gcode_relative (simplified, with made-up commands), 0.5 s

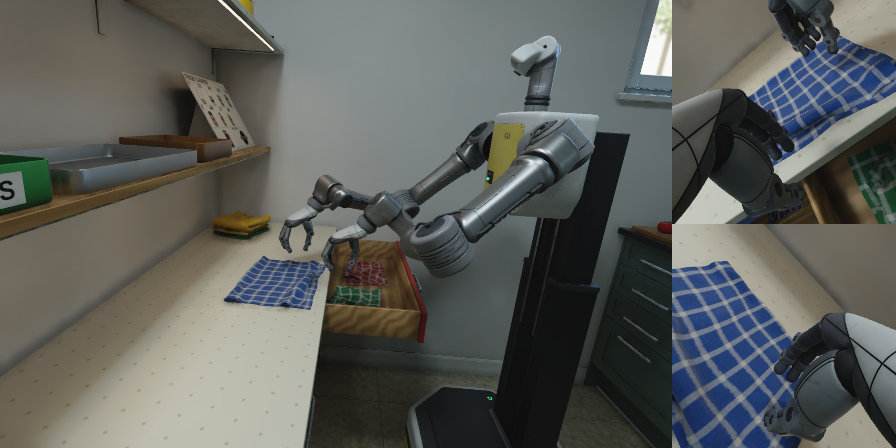R 730 -78 890, -2 -1 -100, 95 32 -3, 40, tips 14 23 134, 25 78 135, 7 79 135, -11 79 132. L 578 50 887, 3 0 -100, -100 4 -3, 35, tips 14 -25 134, 25 -76 136, 6 -76 135, -12 -77 132. Base. Camera 572 1136 1313, 3 -96 -26, -100 -4 7

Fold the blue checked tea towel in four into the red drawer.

T1 G91 G1 X8.6 Y3.0 Z0.1 A0.0 B-0.7 C1.0 S39.3
T2 G91 G1 X-8.6 Y-9.0 Z0.1 A0.1 B-0.9 C0.5 S36.0
